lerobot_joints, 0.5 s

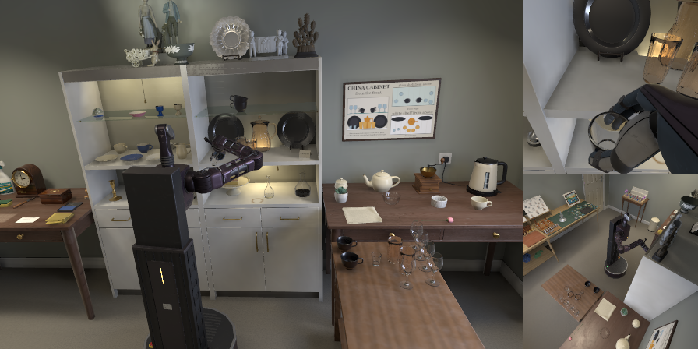R joints 97 44 -77 113 66 -69 97, 538 -45 1133, 12 56 -82, 98 -22 0, 37, tips 12 12 105, 18 61 105, 3 63 105, -11 58 102, -24 60 92. Torso joints 660. Base. Camera -1442 -829 1790, 91 23 -35, 22 -97 -6
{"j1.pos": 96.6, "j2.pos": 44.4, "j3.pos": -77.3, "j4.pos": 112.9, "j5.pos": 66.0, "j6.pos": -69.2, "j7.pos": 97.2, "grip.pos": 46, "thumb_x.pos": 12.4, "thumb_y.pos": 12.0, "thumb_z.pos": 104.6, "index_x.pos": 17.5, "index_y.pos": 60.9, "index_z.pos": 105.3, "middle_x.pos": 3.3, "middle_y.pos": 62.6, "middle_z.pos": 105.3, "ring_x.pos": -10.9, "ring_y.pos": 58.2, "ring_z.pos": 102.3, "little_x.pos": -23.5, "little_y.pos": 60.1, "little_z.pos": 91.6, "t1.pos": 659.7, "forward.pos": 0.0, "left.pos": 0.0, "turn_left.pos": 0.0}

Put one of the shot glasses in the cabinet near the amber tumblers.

{"j1.pos": 96.1, "j2.pos": 39.8, "j3.pos": -77.7, "j4.pos": 105.6, "j5.pos": 65.4, "j6.pos": -67.8, "j7.pos": 94.4, "grip.pos": 28, "thumb_x.pos": 13.1, "thumb_y.pos": 31.0, "thumb_z.pos": 101.6, "index_x.pos": 17.3, "index_y.pos": 51.2, "index_z.pos": 103.3, "middle_x.pos": 3.6, "middle_y.pos": 55.7, "middle_z.pos": 103.5, "ring_x.pos": -10.6, "ring_y.pos": 56.1, "ring_z.pos": 101.9, "little_x.pos": -23.4, "little_y.pos": 60.8, "little_z.pos": 91.6, "t1.pos": 659.7, "forward.pos": 0.0, "left.pos": 0.0, "turn_left.pos": 0.0}
